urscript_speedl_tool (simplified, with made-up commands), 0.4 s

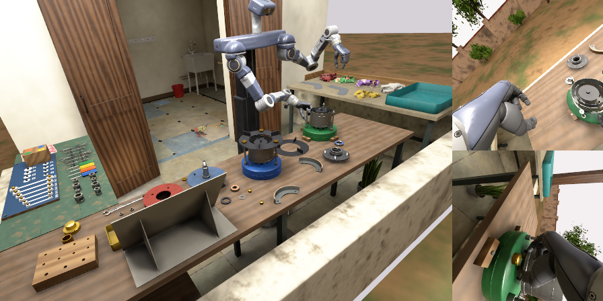R 523 687 1676, 20 67 -72, 96 0 27, 26, tips 16 21 124, 14 80 124, 6 44 74, -10 40 66, -22 39 59. L 712 358 1718, 0 100 0, -48 0 88, 16, tips 15 -25 124, 15 -68 126, 6 -44 75, -10 -40 66, -22 -39 60. Base. Camera 782, -4 47 88, 100 9 0

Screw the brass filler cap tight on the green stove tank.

right: speedl(in_tool([0.001, -0.003, -0.002, -0.89, -0.15, -0.75]), a=5)
right: rq_move(196)
right: set_thumb([0.000, 0.000, 0.000])
right: set_index([0.001, -0.017, 0.003])
right: set_middle([0.000, 0.000, 0.000])
right: set_ring([0.000, 0.000, 0.000])
right: set_little([0.000, 0.000, 0.000])
left: speedl(in_tool([0.000, 0.000, 0.000, 0.00, 0.00, 0.00]), a=5)
left: rq_move(213)
left: set_thumb([0.000, 0.000, 0.000])
left: set_index([0.000, 0.000, 0.000])
left: set_middle([0.000, 0.000, 0.000])
left: set_ring([0.000, 0.000, 0.000])
left: set_little([0.000, 0.000, 0.000])
set_base([0.000, 0.000, 0.000])
